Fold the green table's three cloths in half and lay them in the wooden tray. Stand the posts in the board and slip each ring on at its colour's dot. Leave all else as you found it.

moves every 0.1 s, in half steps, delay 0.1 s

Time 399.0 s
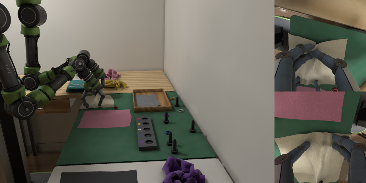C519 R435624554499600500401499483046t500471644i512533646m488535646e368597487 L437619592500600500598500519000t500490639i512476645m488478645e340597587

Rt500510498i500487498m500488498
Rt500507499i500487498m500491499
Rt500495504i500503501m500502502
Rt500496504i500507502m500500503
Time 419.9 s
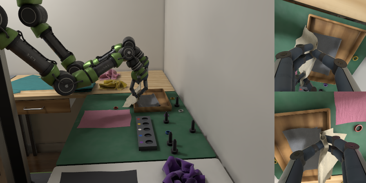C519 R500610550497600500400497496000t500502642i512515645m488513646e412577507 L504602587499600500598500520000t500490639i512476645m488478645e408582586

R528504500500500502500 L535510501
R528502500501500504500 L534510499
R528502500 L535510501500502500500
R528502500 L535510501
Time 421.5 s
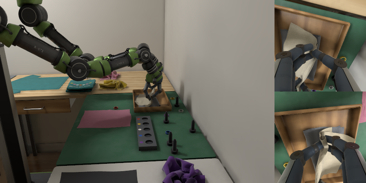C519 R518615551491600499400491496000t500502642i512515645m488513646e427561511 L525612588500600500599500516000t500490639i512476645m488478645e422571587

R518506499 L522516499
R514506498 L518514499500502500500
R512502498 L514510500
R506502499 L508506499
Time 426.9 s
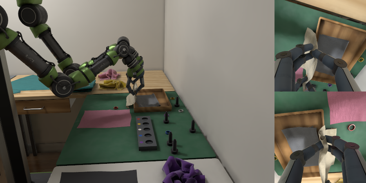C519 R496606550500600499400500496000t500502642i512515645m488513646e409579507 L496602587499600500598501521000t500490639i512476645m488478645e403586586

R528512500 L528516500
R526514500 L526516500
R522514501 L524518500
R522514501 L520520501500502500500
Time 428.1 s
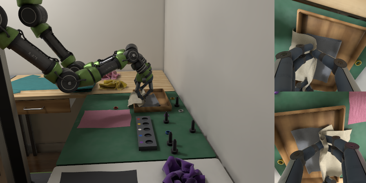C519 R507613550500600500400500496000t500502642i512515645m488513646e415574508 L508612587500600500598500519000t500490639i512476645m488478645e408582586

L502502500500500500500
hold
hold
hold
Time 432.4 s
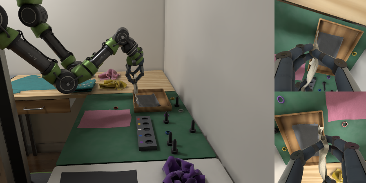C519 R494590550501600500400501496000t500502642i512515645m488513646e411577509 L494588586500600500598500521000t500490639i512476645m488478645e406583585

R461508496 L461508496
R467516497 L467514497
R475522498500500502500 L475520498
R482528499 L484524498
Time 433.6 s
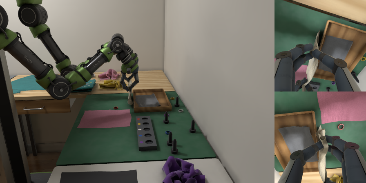C519 R488600550500600500400500496000t500502642i512515645m488513646e405582506 L488597586500600500598500522000t500490639i512476645m488478645e399588586

R524522500 L524514500
R526518500 L526516500500502500500
R526516500 L528514500
R528514500 L528514500
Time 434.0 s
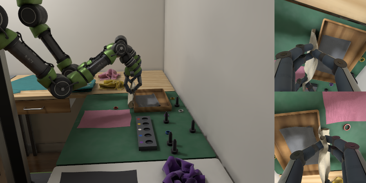C519 R493604550500600500400500496000t500502642i512515645m488513646e407581506 L493600586500600500598501522000t500490639i512476645m488478645e401587586

R528514500 L528514500
R530514499 L528516500
R528514500 L528516500500502498500
R528514500 L528516500
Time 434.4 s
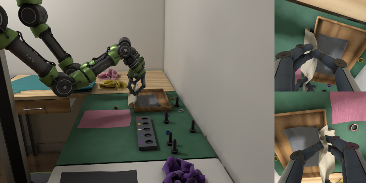C519 R498607550500600500400500496000t500502642i512515645m488513646e411578507 L498603587499600500598501521000t500490639i512476645m488478645e404585586

R524514500 L524518500
R522512501 L522518501
R520512499 L520518501
R518512499 L518518499
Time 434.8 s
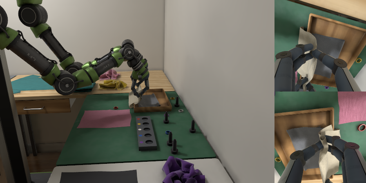C519 R503610550500600500400500496000t500502642i512515645m488513646e413576508 L503606587500600500598500520000t500490639i512476645m488478645e406583586

R518514499 L516522500500502500500
R516514500 L516522500
R516512500 L516522500
R516512500 L516520500502502498500
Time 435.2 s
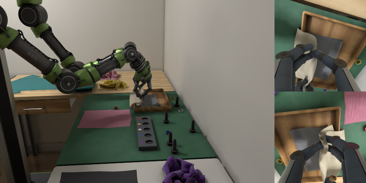C519 R506612550500600500400500496000t500502642i512515645m488513646e414575508 L506609587500600500598500520000t500490639i512476645m488478645e407583586

R516510500 L516518500
R518510499 L516516500
R518508499 L514512500500502500500
R518506499 L512510500
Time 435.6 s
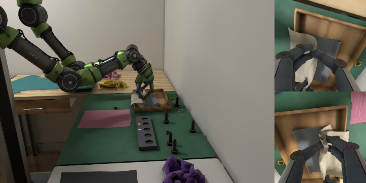C519 R509614550500600500400500496000t500502642i512515645m488513646e417573508 L509613587500600500598500519000t500490639i512476645m488478645e409582586

R516506500 L512506500500502500500
R510504498 L508506499
R508502499 L504502499
hold
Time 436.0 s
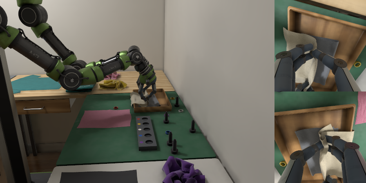C519 R512615551500600500400500496000t500502642i512515645m488513646e418571509 L511615587500600500598500518000t500490639i512476645m488478645e410581586

L500498500
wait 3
L500498498
R500500498 L500500498
R504500499 L502500498
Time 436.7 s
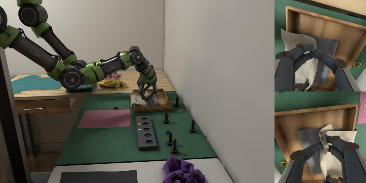C519 R512616551500600500400500496000t500502642i512515645m488513646e419571509 L512615587500600500598500518000t500490639i512476645m488478645e410581586

R508502499 L504500499
R508500499 L504500499
L504500499
R502500500
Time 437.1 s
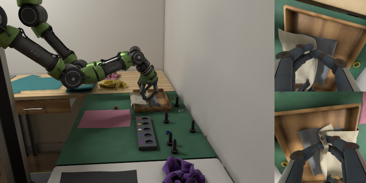C519 R514616551500600500400500496000t500502642i512515645m488513646e420570509 L512615587500600500598500518000t500490639i512476645m488478645e411580586

hold
hold
R498498498
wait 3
R500498498
hold
R502498500
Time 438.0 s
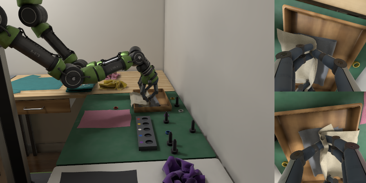C519 R514616551500600500400500496000t500502642i512515645m488513646e420570509 L513615587500600500598500518000t500490639i512476645m488478645e411580586

hold
R502498500
hold
hold
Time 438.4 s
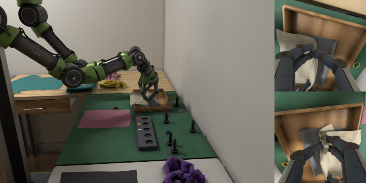C519 R515616551500600500400500496000t500502642i512515645m488513646e421569509 L513615587500600500598500518000t500490639i512476645m488478645e411580586

hold
hold
hold
hold
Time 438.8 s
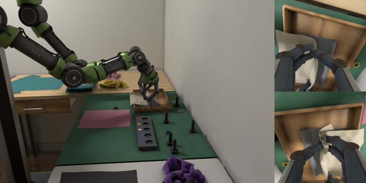C519 R515616551500600500400500496000t500502642i512515645m488513646e421569509 L513615587500600500598500518000t500490639i512476645m488478645e411580586

hold
Rt500504498m500493498 Lt500502501i500501500m500502500
Rt500493501i500501500m500499499 Lt500513504m500501500
Rt500480503i500506501m500507500 Lt500527506i500501501m500499501
Rt500475504i500508502m500510501 Lt500530505m500498502
Rt500480502 Lt500523502i500500501
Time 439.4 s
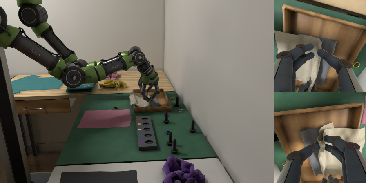C519 R515616551500600500400500496016t500486645i512519646m488518646e421569509 L513615587500600500598500518018t500513645i512477646m488478646e411580586

hold
hold
Rt500499500i500501500
hold
hold
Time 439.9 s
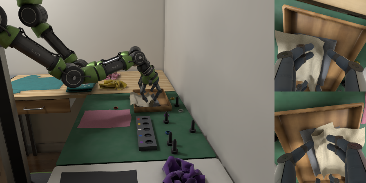C519 R515616551500600500400500496030t500476645i512523647m488523647e421569509 L513615587500600500598500518031t500525645i512476646m488477647e411580586

R498496498
L498496498
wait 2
R498496498 L498496500
R498492498 L498494500
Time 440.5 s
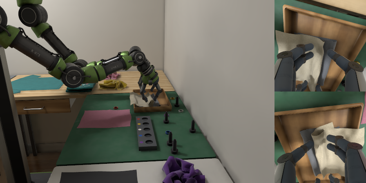C519 R515616551500600500400500496030t500476645i512523647m488523647e421569509 L513615587500600500598500518031t500525645i512476646m488477647e411580586

R498488498500500498500 L496488501
R496480499 L494482501500500498500
R493474497499500496500 L492476501
R491466497 L492470501499500496500
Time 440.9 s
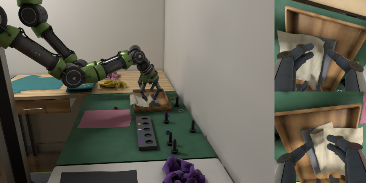C519 R515614551501600500400501496030t500476645i512523647m488523647e421569509 L512613588500600500598500518031t500525645i512476646m488477647e411580586

R491462495499500496500 L490466502501500496500
R491458497501500496500 L490464500501500496500
R489460496501500494500 L488466500501500494500
R483464496501500492500 L484468500500500490500
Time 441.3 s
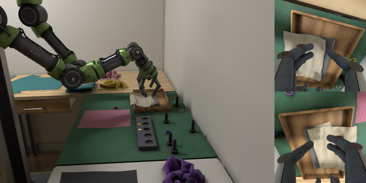C519 R513607550504600500400504496030t500476645i512523647m488523647e419571509 L511608588503600500598497518031t500525645i512476646m488477647e410581586

R475472496500500486500 L474474500500500486500
R463480497501500480500 L464480499499498480500
R451488497500500474500 L453486499500498476500
R443494497501500469500 L445494496501498469500
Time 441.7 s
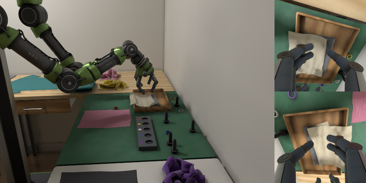C519 R509604550514599501401514496030t500476645i512523647m488523647e412577507 L506604588513599500597487518031t500525645i512476646m488477647e402586586

R437500495501500465500 L441496495501498465500
R435504496501500465500 L439500495501498464500
R437506495501500465500 L439502495501496464500
R441510497501500465500 L441506497503498465500
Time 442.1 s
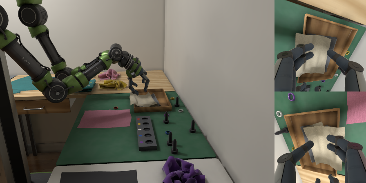C519 R500604550530595501405530496030t500476645i512523647m488523647e401585504 L499604588530595501593470519031t500525645i512476646m488477647e389592586

R445516496501500465500 L447512496501498467500
R451522495501498467500 L453520497501500469500
R455528497501498469500 L457526496501500469500
R461532496502500471500 L461530498502500471500
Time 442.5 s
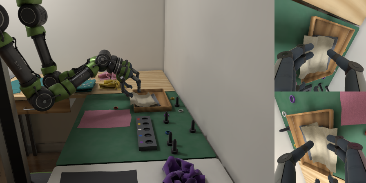C519 R492606549548588502412548496030t500476645i512523647m488523647e387592498 L491606587547588502586453520031t500525645i512476646m488477647e371597587

R463532497502500473500 L463532497502500473500
R469530497502500475500 L467530497500500476500
R473526498501500480500 L471526496501500480500
R480520499500500486500 L479520497502500484500
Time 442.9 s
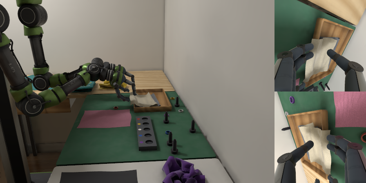C519 R487612549561579503421561497030t500476645i512523647m488523647e375596490 L485611587561579503578440520031t500525645i512476646m488477647e353598588

R486514500501500492500 L485512496
hold
R496502499500500498500 L496502499
hold
